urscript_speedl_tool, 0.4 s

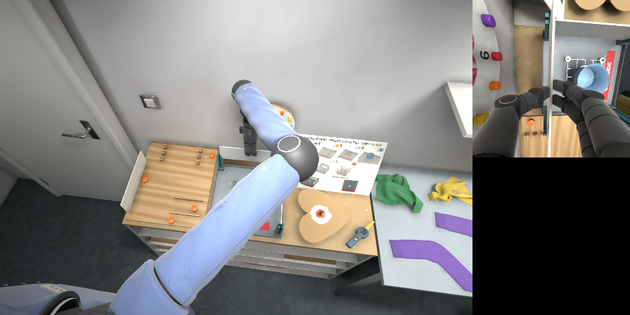R 72 1091 716, 9 99 -9, -16 -8 -98, 0, tips 0 -11 176, 15 8 177, -15 9 177. Base. Camera 1312, 0 85 53, 100 0 0

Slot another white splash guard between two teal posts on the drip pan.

speedl(in_tool([-0.010, -0.010, 0.115, 0.00, 0.00, 0.00]), a=5)
rq_move(255)
set_thumb([0.000, 0.000, 0.000])
set_index([0.000, 0.000, 0.000])
set_middle([0.000, 0.000, 0.000])
set_base([0.000, 0.000, 0.000])
